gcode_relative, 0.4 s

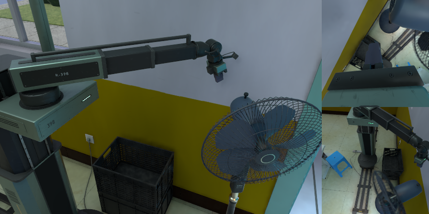R 621 598 1220, 23 24 -94, 72 -69 0, 0. Base. Camera 825 -567 1782, -35 77 -54, 91 41 0

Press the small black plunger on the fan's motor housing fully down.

G91 G1 X0.0 Y0.0 Z0.0 A0.0 B0.0 C0.0 S0.4
M100 (base) 10.3 0.1 0.0
